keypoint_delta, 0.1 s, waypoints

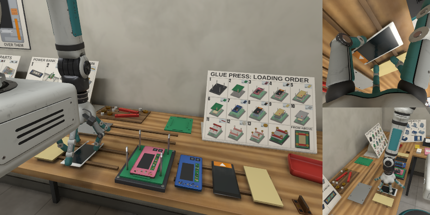R -247 321 538, 0 100 0, -98 0 21, 82, tips 0 -49 147, 113 -36 129, 29 39 147, -29 40 147, -110 -35 132. Base. Camera 361, 1 32 95, 100 -4 0

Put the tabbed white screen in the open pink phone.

R499507499497500502506501500i500500499m500500500r499500500l497499496 B500500500
